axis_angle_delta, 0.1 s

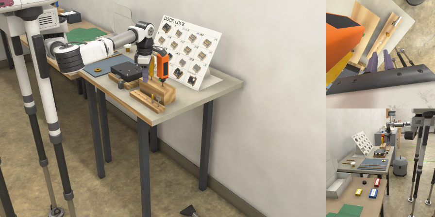R 517 -298 1007, 0 1 -100, -70 -71 0, 18. Base. Camera -291 -1459 1691, 53 68 -51, 79 -62 0

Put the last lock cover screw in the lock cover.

position: 0.0 -0.2 -4.2; rotation: -0.72 -0.22 0.66 0.3
base: 0.0 0.0 0.0
